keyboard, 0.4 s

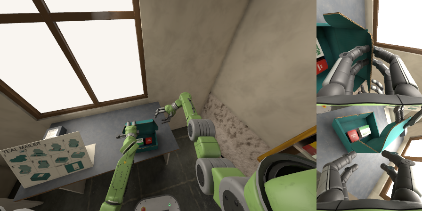R 10 661 522, -71 70 -13, -71 -68 20, 59, tips 19 -37 147, 18 37 146, -18 37 147, -18 -37 147. L -189 639 449, -18 43 89, -8 -90 42, 0, tips 18 8 146, 18 -5 145, -18 -5 145, -18 8 146. Base. Camera 889, 0 70 71, 100 0 0

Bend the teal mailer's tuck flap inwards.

R> f1 w1 L> f20 s2 i16 j3 middle 0 2 -2
